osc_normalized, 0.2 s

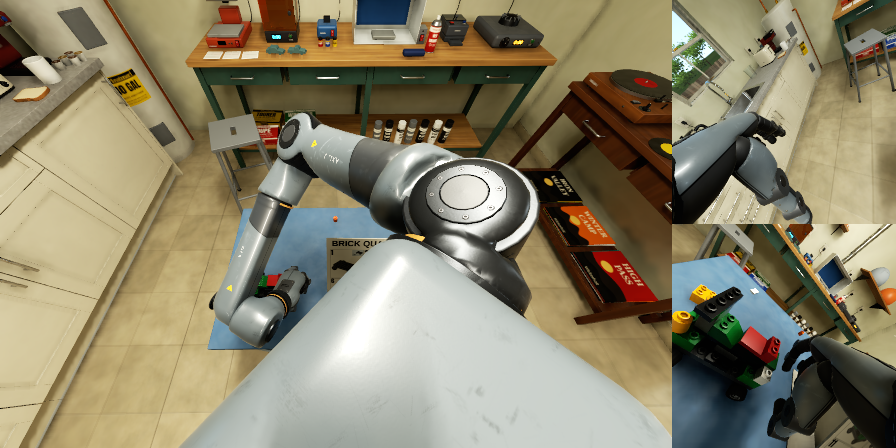R 302 -105 69, -12 -15 -98, 54 -84 6, 25, tips 17 18 107, 27 75 110, 6 44 75, -13 40 66. L 434 472 413, 1 0 -100, -100 0 -1, 96, tips 17 13 122, 29 -106 123, 6 -107 125, -18 -107 121. Base. Head -46 58. Camera 99 -49 719, 37 -39 -85, -72 -69 0

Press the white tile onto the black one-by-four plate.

[0.002, 0.003, 0.003, 0.000, 0.000, 0.000, 0.48, 0.000, 0.000, 0.000, 0.000, 0.001, -0.006, 0.000, 0.000, 0.000, 0.000, 0.000, 0.000, 0.000, 0.000, 0.000, 0.000, 0.000, 0.000, -1.00, 0.000, 0.000, 0.000, 0.000, 0.000, 0.000, 0.000, 0.000, 0.000, 0.000, 0.000, 0.000, 0.000, 0.000, 0.000, 0.000, 0.000]
